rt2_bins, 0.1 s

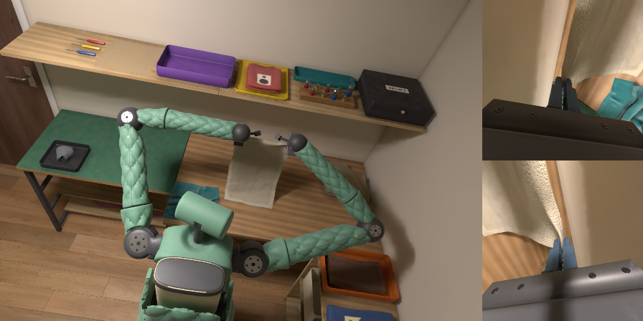R 642 -370 430, 68 -1 -73, 73 -1 68, 4. L 644 -107 432, 68 0 -73, -73 1 -68, 4. Base. Camera -565 -65 1547, 68 -4 -73, 9 -99 15

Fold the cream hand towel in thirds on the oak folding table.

0 135 128 123 128 130 128 252 135 128 123 128 132 128 248 128 128 128
